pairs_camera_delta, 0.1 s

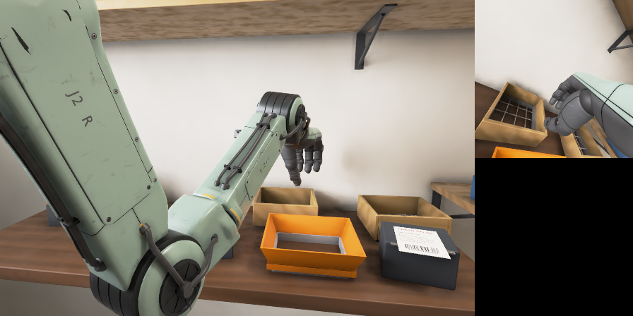R 156 36 774, 21 82 53, 40 -57 72, 32, tips 19 30 149, 27 82 150, 6 81 150, -16 83 146. Base. Camera 332, 0 -98 -18

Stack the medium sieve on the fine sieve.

position x=-6 y=+1 z=+6 rotation rx=+0.0 ry=+3.7 rz=+0.7 grip=-5 thumb thumb_x=+1 thumb_y=+3 thumb_z=+0 index index_x=+0 index_y=-1 index_z=+0 middle middle_x=+0 middle_y=-1 middle_z=+0 ring ring_x=+0 ring_y=-1 ring_z=+0 | base forward=+0 left=+0 turn_left=+0.0
